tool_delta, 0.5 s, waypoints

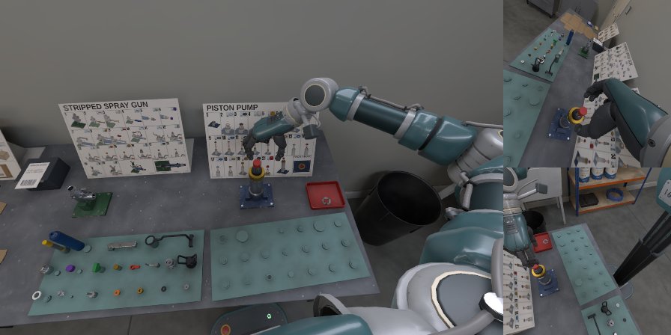R 36 498 388, -4 99 -11, -99 -3 11, 60, tips 15 9 124, 24 84 125, 6 84 125, -10 40 66, -21 39 59. Base. Head -15 55. Camera 783, 0 82 57, 100 0 0

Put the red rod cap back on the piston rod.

R545431470500500500501t500500500i500500500m500500500r500500500l501500500 B500500500 E500500
